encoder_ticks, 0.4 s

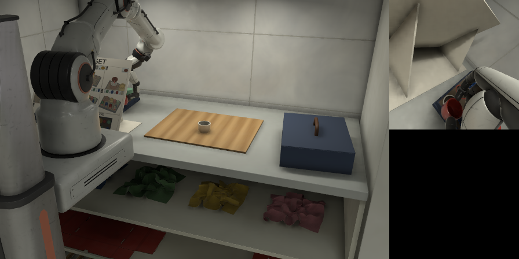R joints -11 59 61 12 90 -147, 663 253 56, -1 2 -100, -46 89 2, 25, tips 24 34 155, 24 97 157, 9 63 92, -15 60 82, -31 59 74. Torso joints 572. Base. Camera -620 -633 580, 84 36 -40, 39 -92 0
1918,2721,2746,2181,3067,371,25,24,34,155,24,97,157,9,63,92,-15,60,82,-31,59,74,572,0,0,2048

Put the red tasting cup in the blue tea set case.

1835,2766,2661,2176,3093,399,10,24,38,154,25,92,156,9,63,92,-15,59,82,-30,58,74,572,0,0,2048
